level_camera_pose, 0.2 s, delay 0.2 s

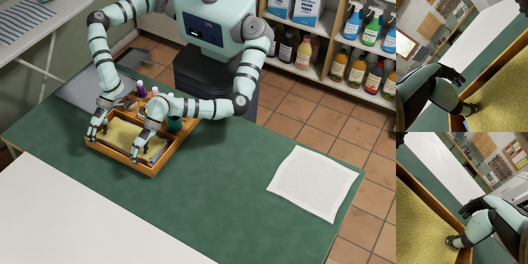R -396 1270 1129, -10 98 -17, -51 -20 -84, 50, tips 13 8 104, 18 71 105, 4 70 105. L -232 1270 1031, -11 98 -17, 50 20 84, 50, tips 12 -8 104, 18 -71 106, 4 -71 105. Base. Camera 1333, -1 74 67, 100 2 0
R401818532490598483449480416050t500500500i500500500m500500500 L442817508489598483550520584050t500500500i500500500m500500500 B500500500

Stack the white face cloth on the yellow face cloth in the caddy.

R400818531489598482449479416050i499500500 L441818506489598482550521584050i500499499m500499500
